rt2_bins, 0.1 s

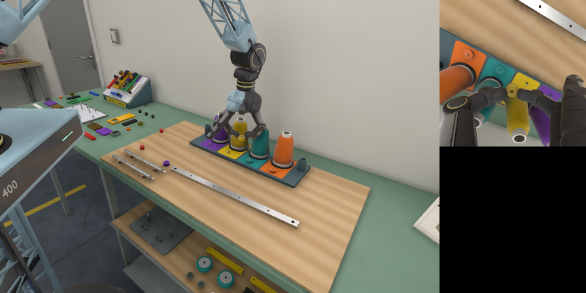R 640 379 117, -1 2 -100, -97 24 2, 16, tips 0 -22 158, 30 111 168, 0 17 160, -30 111 167. Base. Camera 531 -416 526, 3 87 -49, 100 -3 2

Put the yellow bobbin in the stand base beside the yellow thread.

0 120 135 116 127 129 125 253 128 128 128 128 128 128 128 128 128 128 128 128 128 128 128
